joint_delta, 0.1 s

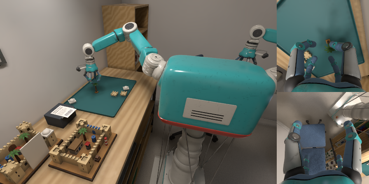R joints 95 75 -60 125 115 -98 -15, 345 -240 260, 0 0 -100, 0 100 0, 126, tips 0 -73 123, 72 0 123, 0 72 123, -72 0 123. L joints 108 56 115 98 69 68 -22, 144 704 131, -1 0 -100, -22 98 0, 50, tips 0 32 123, 32 0 123, 0 -32 123, -31 0 123. Torso joints 372. Base. Camera -661 158 632, 81 22 -54, 27 -96 1

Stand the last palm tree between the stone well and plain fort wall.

L471495550457512486530501t500500500i500500500m500500500r500500500 B500500500
